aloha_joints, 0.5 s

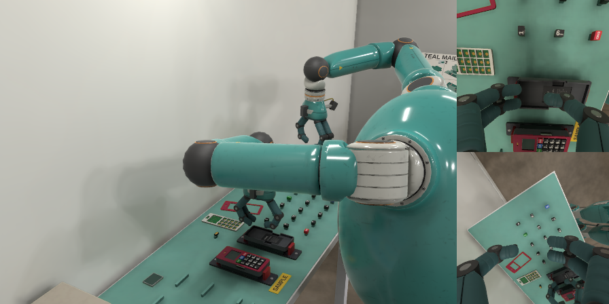R joints 75 90 -60 129 -81 85 85, 346 -295 990, 1 1 -100, -88 47 0, 40, tips 0 -29 129, 12 28 130, -12 28 130. L joints 90 30 -86 100 -98 77 -90, 379 -13 851, 0 0 -100, -100 1 0, 31, tips 0 24 129, 12 -24 130, -12 -24 130. Torso joints 481. Base. Camera -148 1015 1555, 48 -79 -39, -86 -51 -2
[1.569, 0.519, -1.499, 1.754, -1.706, 1.338, -1.577, 0.25, 0.000, 0.024, 0.129, 0.012, -0.024, 0.130, -0.012, -0.024, 0.130, 1.302, 1.569, -1.040, 2.244, -1.421, 1.492, 1.490, 0.32, 0.000, -0.029, 0.129, 0.012, 0.028, 0.130, -0.012, 0.028, 0.130, 0.481, 0.000, 0.000, 0.000]

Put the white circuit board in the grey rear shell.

[1.578, 0.263, -1.464, 1.032, -1.605, 1.333, -2.051, 0.24, 0.000, 0.025, 0.129, 0.012, -0.023, 0.130, -0.012, -0.022, 0.130, 1.289, 1.586, -1.042, 2.251, -1.422, 1.480, 1.478, 0.32, 0.000, -0.029, 0.129, 0.012, 0.028, 0.131, -0.012, 0.028, 0.131, 0.481, 0.000, 0.000, 0.000]
